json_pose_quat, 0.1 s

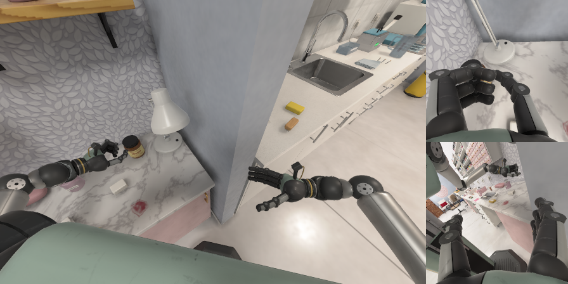R 356 -89 220, -16 98 -7, 92 12 -37, 126, tips 0 -75 145, 23 74 147, 0 74 147, -23 74 147. L 446 477 157, 81 -35 -47, -51 -81 -28, 0, tips 0 0 145, 23 -11 108, 0 -11 108, -23 -11 108. Camera 128 15 706, 63 12 -77, 18 -98 0
{"right": {"position": [0.356, -0.089, 0.220], "rotation": [0.593, -0.571, -0.458, -0.337], "gripper": 0.126, "thumb": [0.000, -0.075, 0.145], "index": [0.023, 0.074, 0.147], "middle": [0.000, 0.074, 0.147], "ring": [-0.023, 0.074, 0.147]}, "left": {"position": [0.446, 0.477, 0.157], "rotation": [0.022, 0.799, -0.308, 0.516], "gripper": 0.000, "thumb": [0.000, 0.000, 0.145], "index": [0.023, -0.011, 0.108], "middle": [0.000, -0.011, 0.108], "ring": [-0.023, -0.011, 0.108]}}

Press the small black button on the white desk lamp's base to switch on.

{"right": {"rotation": [0.592, -0.570, -0.458, -0.337]}, "left": {"position": [0.462, 0.448, 0.145], "rotation": [-0.011, 0.828, -0.273, 0.489], "thumb": [0.000, 0.000, 0.146], "middle": [0.000, -0.012, 0.108]}}
